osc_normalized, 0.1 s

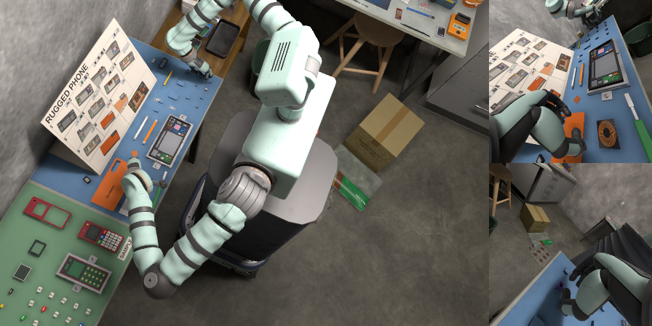R 355 -267 823, 0 0 -100, -100 1 0, 8, tips 15 25 91, 15 54 91, 6 36 62. L 374 195 863, -1 0 -100, -65 76 0, 14, tips 14 -21 91, 14 -58 92, 5 -36 62. Base. Camera 80 625 2297, -1 -40 -92, -91 -38 17

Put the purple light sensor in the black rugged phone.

[0.000, -0.007, -0.021, 0.000, 0.001, 0.007, 0.81, 0.000, 0.000, 0.000, 0.000, 0.000, 0.000, 0.000, 0.000, 0.000, 0.000, 0.000, 0.000, 0.000, 0.000, 0.000, 0.66, 0.000, 0.000, 0.000, 0.000, 0.000, 0.000, 0.000, 0.000, 0.000, 0.000, 0.000, 0.000]
